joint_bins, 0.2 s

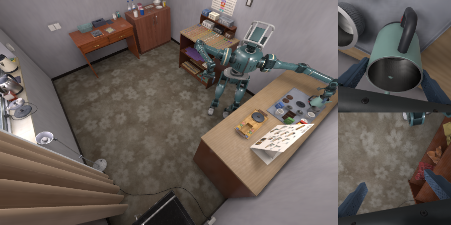R joints -7 111 12 128 109 -81 40, 325 -342 204, 0 0 -100, 0 100 0, 110. L joints 114 103 -108 43 78 -73 16, 161 861 114, 9 28 -96, -96 27 -1, 95. Torso joints 368. Base. Camera 1501 -378 1298, -51 -18 -84, -30 95 -3

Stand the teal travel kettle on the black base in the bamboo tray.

128 128 128 128 128 128 128 255 128 128 128 128 128 128 128 192 128 128 128 128
